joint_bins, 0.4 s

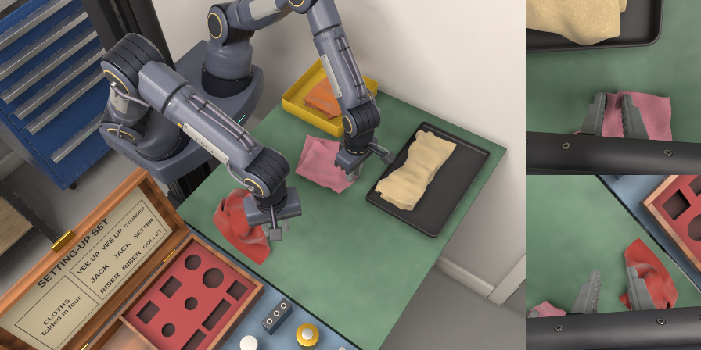R joints -21 37 -25 79 -6 67 42, 538 -218 162, 0 0 -100, -64 -77 0, 30. L joints -13 56 -1 79 -21 52 18, 553 83 13, 0 -4 -100, -14 -99 4, 19. Torso joints 526. Camera 889 -548 1091, -41 38 -83, 78 62 -10

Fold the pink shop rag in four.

128 128 128 128 128 128 128 70 129 128 129 128 129 127 127 31 128
